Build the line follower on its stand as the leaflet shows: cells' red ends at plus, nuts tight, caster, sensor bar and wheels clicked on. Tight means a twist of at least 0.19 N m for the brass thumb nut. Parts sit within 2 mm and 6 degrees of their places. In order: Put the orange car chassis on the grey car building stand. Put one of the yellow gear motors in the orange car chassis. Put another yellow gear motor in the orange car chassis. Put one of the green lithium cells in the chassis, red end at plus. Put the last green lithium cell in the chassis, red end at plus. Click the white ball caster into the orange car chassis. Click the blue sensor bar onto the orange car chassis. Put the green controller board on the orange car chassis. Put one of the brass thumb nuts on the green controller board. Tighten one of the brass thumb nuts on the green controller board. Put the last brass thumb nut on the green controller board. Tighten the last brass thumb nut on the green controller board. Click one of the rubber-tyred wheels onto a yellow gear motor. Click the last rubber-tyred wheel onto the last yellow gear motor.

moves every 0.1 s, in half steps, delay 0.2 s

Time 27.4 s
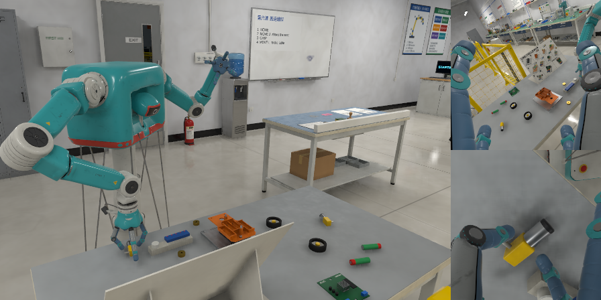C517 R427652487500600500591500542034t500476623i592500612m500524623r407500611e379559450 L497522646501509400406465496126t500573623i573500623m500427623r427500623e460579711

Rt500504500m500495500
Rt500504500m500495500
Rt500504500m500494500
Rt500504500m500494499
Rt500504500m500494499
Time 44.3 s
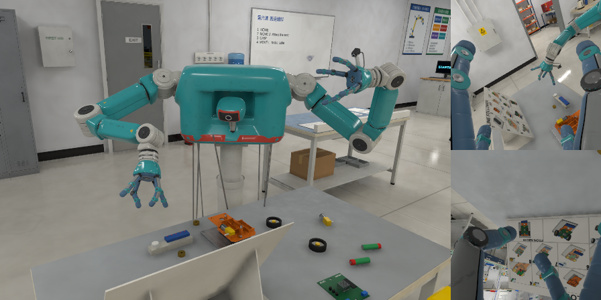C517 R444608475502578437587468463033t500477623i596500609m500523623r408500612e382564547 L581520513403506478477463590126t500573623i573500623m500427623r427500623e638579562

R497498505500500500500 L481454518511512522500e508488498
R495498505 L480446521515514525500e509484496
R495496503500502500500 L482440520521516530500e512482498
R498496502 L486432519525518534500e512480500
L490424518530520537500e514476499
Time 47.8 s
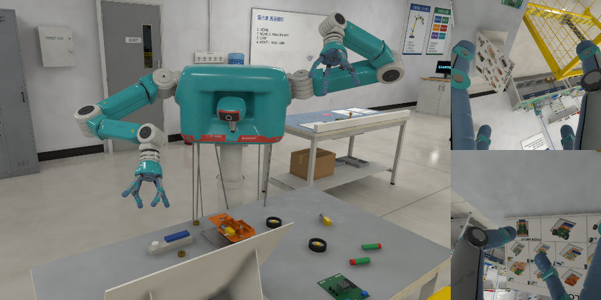C517 R444608474502578437587468463033t500477623i596500609m500523623r408500612e382564547 L586521515497579438599509506126t500573623i573500623m500427623r427500623e650511566

L519502531512492489500
L513500522509494492500
L509498514505496495500
hold
hold
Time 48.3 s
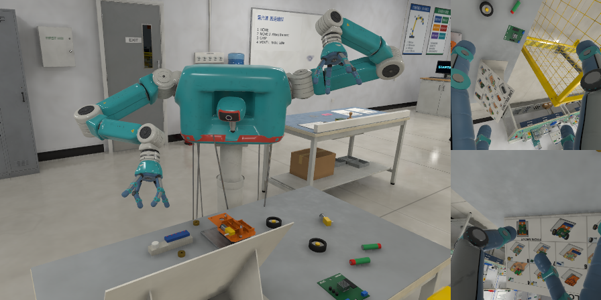C517 R444608474502578437587468463033t500477623i596500609m500523623r408500612e382564547 L591523523508585447599499513126t500573623i573500623m500427623r427500623e650509567

hold
hold
hold
L500494502
hold
L498494502
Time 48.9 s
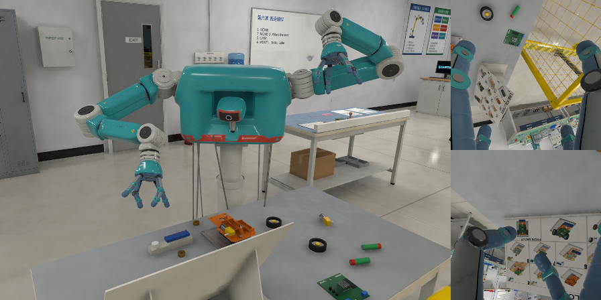C517 R444608474502578437587468463033t500477623i596500609m500523623r408500612e382564547 L591523523508585447599499513126t500573623i573500623m500427623r427500623e650508567

hold
hold
L508510498502500500500e507498523
L517526492504500501500e513500542
L530550488506500501500
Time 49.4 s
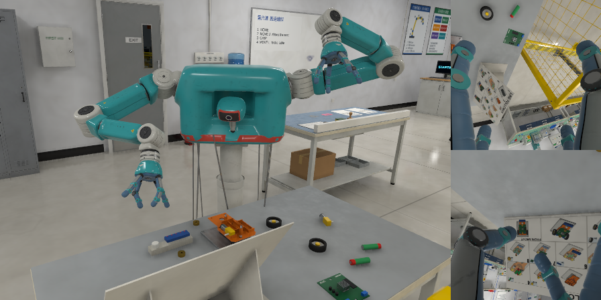C517 R444609474502578437587468463033t500477623i596500609m500523623r408500612e382564547 L591523523508585448599499513126t500573623i573500623m500427623r427500623e650508568

L541572481511500502500
L550590475513500501500
L556600472513500501500
L552606475515500503500
L545608482517500503500
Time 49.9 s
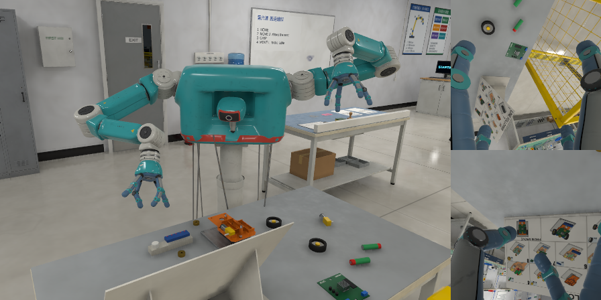C517 R444608474502578437587468463033t500477623i596500609m500523623r408500612e382564547 L604548516507591458599499513126t500573623i573500623m500427623r427500623e653508586

L533612491517500503500
L523616501517500503500
L514620509516500501500
L511620512516500501500
L507620515517500503500
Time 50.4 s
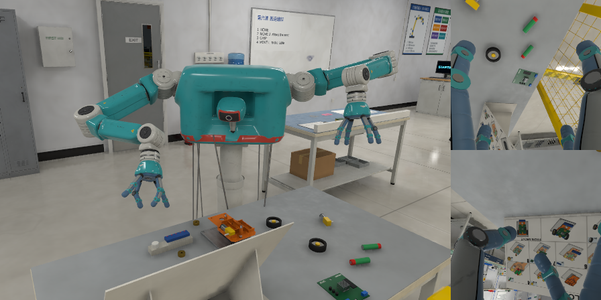C517 R444608474502578437587468463033t500477623i596500609m500523623r408500612e382564547 L611580516504596473599499513126t500573623i573500623m500427623r427500623e655514585

L502618518517500503500
L492614528515500503500
L481610537515500503500
L470608543515500501500e497576476
L463604547515500501500
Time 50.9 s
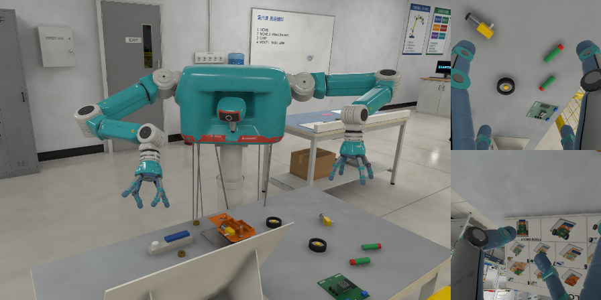C517 R444608474502578437587468463033t500477623i596500609m500523623r408500612e382564547 L609609522501599487599500513126t500573623i573500623m500427623r427500623e657533578

L463594547515500501500
L468582541513500501500
L478558531508500500500
L486534521504500501500
L492514510
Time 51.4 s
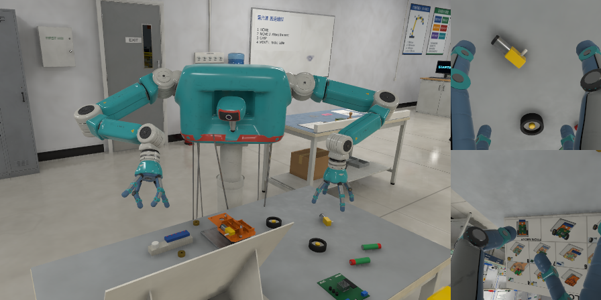C517 R444608474502578437587468463033t500477623i596500609m500523623r408500612e382563547 L601633533500600499599500513126t500573623i573500623m500427623r427500623e654552574

hold
hold
hold
Li501500499r499500499
Li508500497r492500497
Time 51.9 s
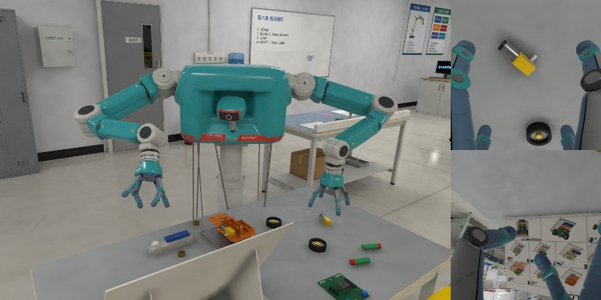C517 R444608474502578437587468463033t500477623i596500609m500523623r408500612e382563547 L599635534500600500599500513126t500573623i573500623m500427623r427500623e654554574

Li514500493r486500493
Li513500493r487500493
Li516500488r484500488
hold
Li509500493r491500493
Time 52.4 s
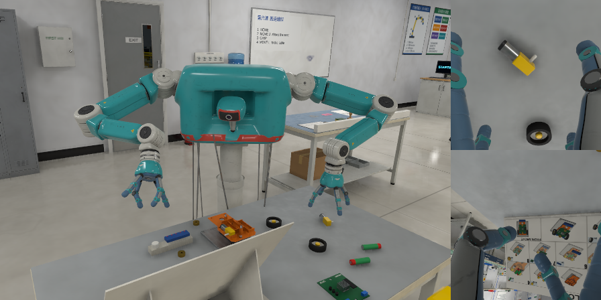C517 R444608474502578437587468463033t500477623i596500609m500523623r408500612e382563547 L599635534500600499599500513126t500573623i587500616m500427623r413500616e654554574

hold
hold
L501500504t500496501m500505502
L501506506502498500500t500487504i498500502m500520505r502500502
L502512508t500493500i499500500m500507500r501500500
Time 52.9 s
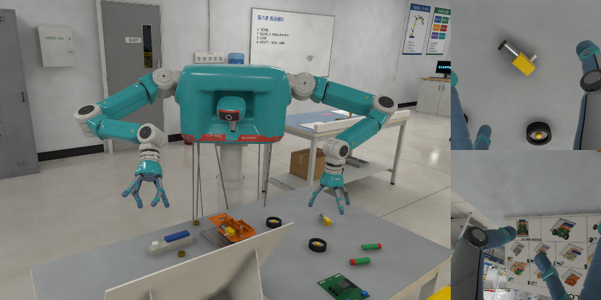C517 R444608474502578437587468463033t500477623i596500609m500523623r408500612e382563547 L600636534500600500599500513126t500570624i596500608m500429624r404500608e654554574

L500516512500498500500t500491498m500507498
L501520514i501500499m500502497r499500499
L501522516500496500500t500494499m500507498
L501524514t500493500m500510499
L500524512500496500500t500492500m500511499
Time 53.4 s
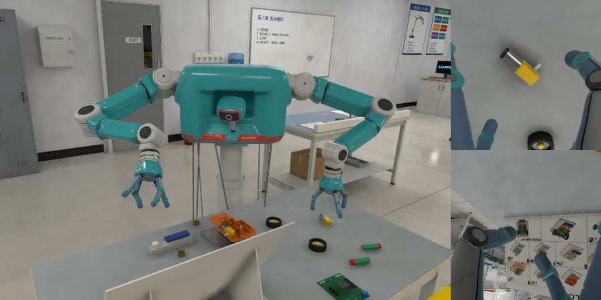C517 R444608474502578437587468463033t500477623i596500609m500523623r408500612e382563547 L600641537500600500599500515103t500559623i594500611m500442624r406500611e653557575

L500526512t500492500m500512500
L500528510t500493500m500512500
L499528504t500494500m500512500
L500526502t500494500m500512500
L500518502t500493500m500512500
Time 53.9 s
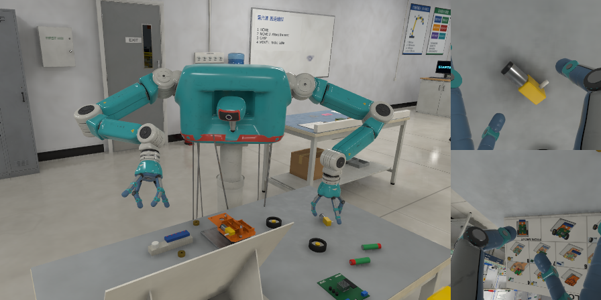C517 R444608474502578437587468463033t500477623i596500609m500523623r408500612e382563547 L600649539500600500599500517075t500548623i595500610m500459623r405500610e652562577

L500510502t500491500m500512500
L500504500t500488500m500505500
Lt500488500m500505500
Lt500488500
Lt500493498i500500499m500514496r500500499
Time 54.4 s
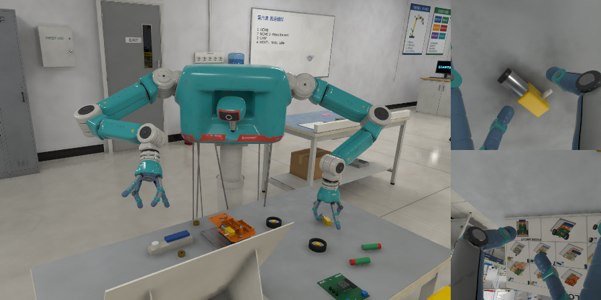C517 R444608474502578437587468463033t500477623i596500609m500523623r408500612e382563547 L600653539500600500599500517049t500533623i595500610m500471623r405500610e651564577

Lt500497500i501500499m500503500r499500499
Lt500495500m500504500r498500498
L500498502t500497501m500501502
Lt500496500m500503501
Lt500495500m500504500
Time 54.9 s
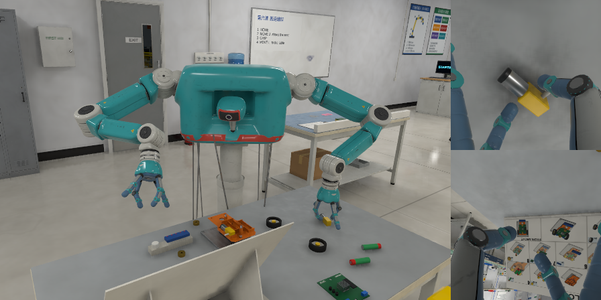C517 R444608474502578437587468463033t500477623i596500609m500523623r408500612e382563547 L600653539500600500599500517031t500524623i594500611m500479623r406500611e651564577

Lt500495500m500505500
Lt500495500m500505500
Lt500495500m500505500
Lt500495500i502500498m500505500
Lt500495500m500505500
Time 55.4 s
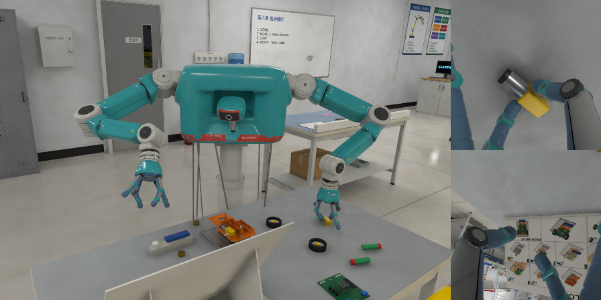C517 R444608474502578437587468463033t500477623i596500609m500523623r408500612e382563547 L600653539500600500599500517018t500517623i594500611m500485623r406500611e651564577

Lt500496498m500506497r498500498
Lt500483490i500500499m500525484r500500499
Lt500473479i498500502m500537466r502500502
Lt500469474i496500503m500540458r504500504
Li495500504m500541458r505500504
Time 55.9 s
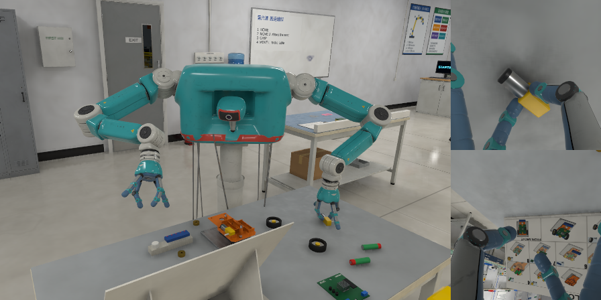C517 R444608474502578437587468463033t500477623i596500609m500523623r408500612e382563547 L600653539500600500599500517013t500514622i592500612m500488623r408500612e651564577

Lt500470476i495500503r505500504
Li495500503r505500503
Li496500503r503500502
L500494500i494500503r502500501
L500488500i495500503r504500502
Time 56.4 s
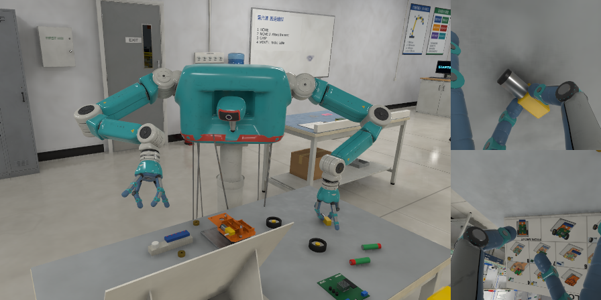C517 R444608474502578437587468463033t500477623i596500609m500523623r408500612e382563547 L600653539500600500599500517012t500513622i585500617m500488622r415500617e651564577

L498478500i498500501
L492462500496498501500i497500502r504500502
L483450495494498501500r504500502
L460444486486496503500
L436444476478492502500i500500499r504500502
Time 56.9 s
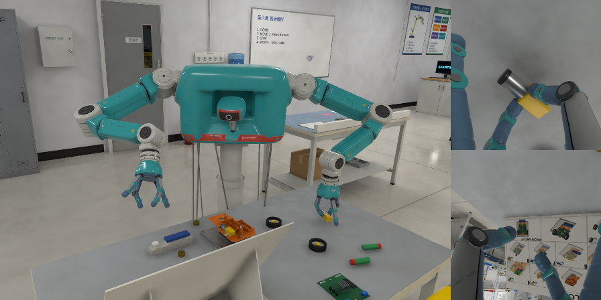C517 R444608474502578437587468463033t500477623i596500609m500523623r408500612e382563547 L597644538499600497598501518012t500513622i579500621m500488622r420500620e652561577

L414450467470488504500
L398456460469486506500i500500499r503500501
L389464457473486510500i497500501
L387472456480486512500
L387484456489488515500
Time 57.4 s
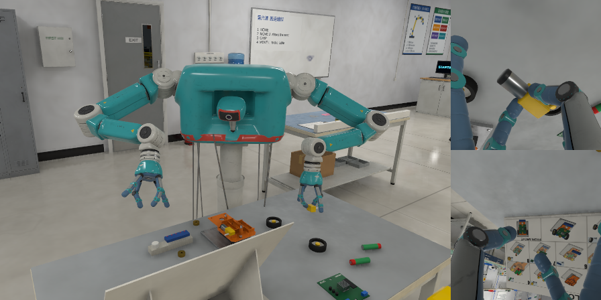C517 R444608474502578437587468463033t500477623i596500609m500523623r408500612e382563547 L571633527495596472595513527012t500513622i577500621m500488622r425500622e644574569

L386492454495488515500
L388494454504488511500
L391494455514488507500
L393494457521488502500
L397494458527488494500
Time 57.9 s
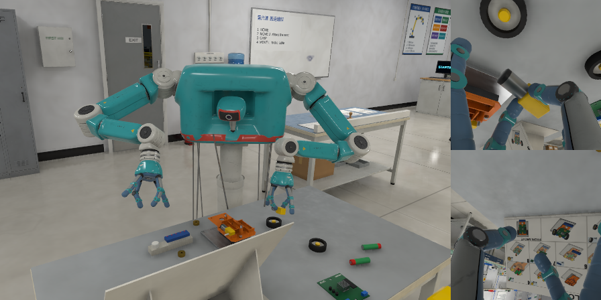C517 R444608474502578437587468463033t500477623i596500609m500523623r408500612e382563547 L544632516489595472590521538012t500513622i576500621m500488622r425500622e619589552

L406496460529488490500
L415500466529488490500
L436508476521492492500
R500496502 L458514484513494493500
L480514492507498496500
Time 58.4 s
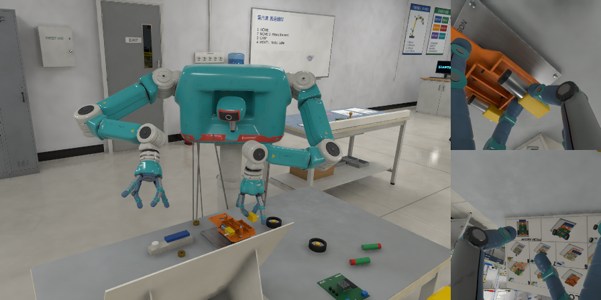C517 R444608474502578437587468463033t500477623i596500609m500523623r408500612e382563547 L521633506498600496586504550012t500513622i576500621m500488622r425500622e588588537

L493512497
hold
hold
hold
hold
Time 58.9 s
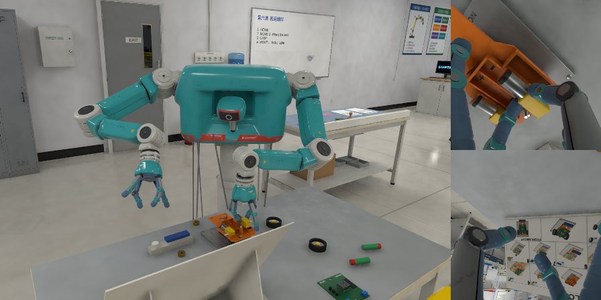C517 R444608474502578437587468463033t500477623i596500609m500523623r408500612e382563547 L518636505500600499586501551012t500513622i576500621m500488622r425500622e584588536

hold
L503498505500498502500
L507500507502496502500
L510502508502496502500
L510502508503496504500
L507502507503496504500
L507502505502496502500
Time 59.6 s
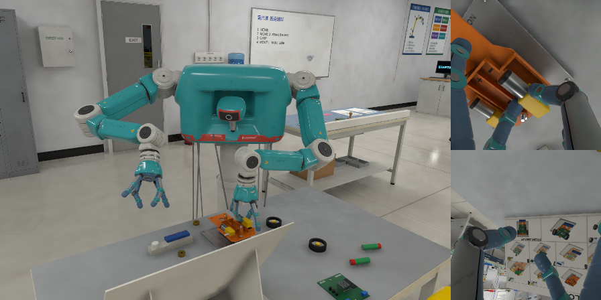C517 R444608474502578437587468463033t500477623i596500609m500523623r408500612e382563547 L520637507498600501585501553012t500513622i576500621m500488622r425500622e586589538

L503504504
L500502502
L500500498
L499498496
hold
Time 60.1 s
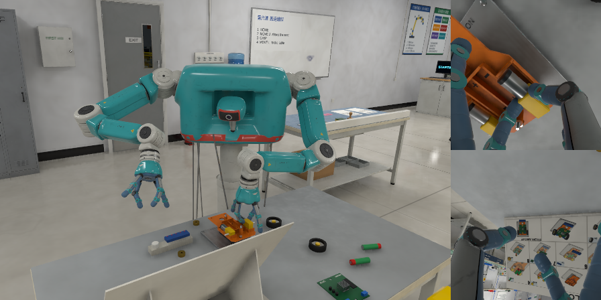C517 R444608474502578437587468463033t500477623i596500609m500523623r408500612e382563547 L520638507497600502584501555012t500513622i576500621m500488622r425500622e587590538

L500500500
L500504502t500471477m500541457
L500508502498500498500
L499508504493500495500
L499504504491500496500
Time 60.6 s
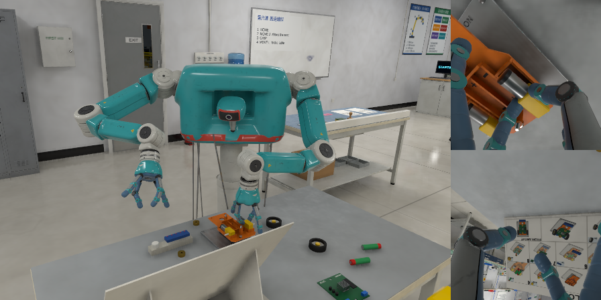C517 R444608474502578437587468463033t500477623i596500609m500523623r408500612e382563547 L520639506497600502584501555012t500513622i576500621m500488622r425500622e586590539

hold
hold
L500500502t500475481m500538465
Lt500488494m500519489
Lt500501500m500500501
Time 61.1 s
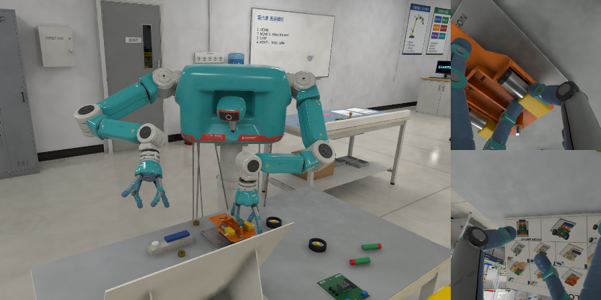C517 R444608474502578437587468463033t500477623i596500609m500523623r408500612e382563547 L520640507499600497584502555012t500513622i576500621m500488622r425500622e586591539

Lt500501500m500498500
Lt500502499m500496500
Lt500502499m500495500
Lt500507500i508500496m500489501r491500496
Lt500508501i512500494m500488501r488500494
